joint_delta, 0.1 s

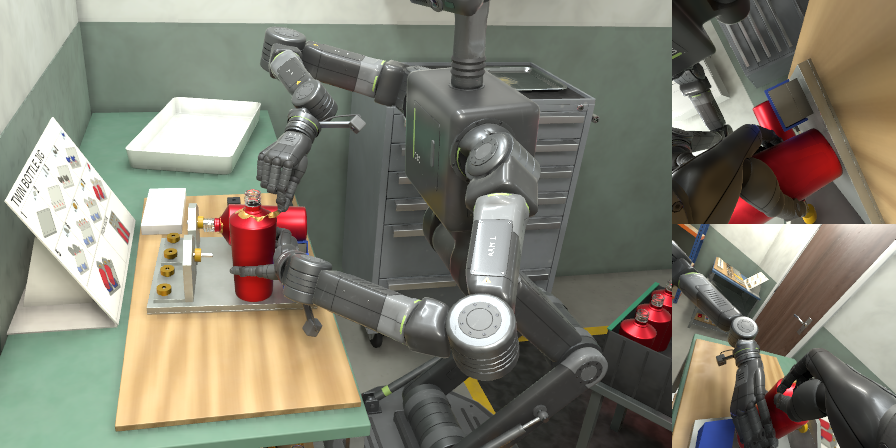R joints 106 29 -96 127 48 -47 67, 387 85 214, 19 30 -94, 54 76 35, 0, tips 15 40 124, 16 54 125, 6 44 71, -10 41 63, -21 40 56. L joints 45 58 -59 114 129 -32 -152, 444 81 97, 73 -62 -29, 66 75 3, 70, tips 15 0 125, 21 -85 126, 4 -84 126, -13 -84 122, -27 -100 105. Torso joints 252. Base. Camera 554 1194 762, -21 -86 -46, -98 21 5

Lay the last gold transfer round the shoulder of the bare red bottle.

R494521495500500540469501t500501500i499500500m500500500r500500500l500500500 L503500498500498500504485t500459497i500522498m500514497r501508499l500499500 B500500500
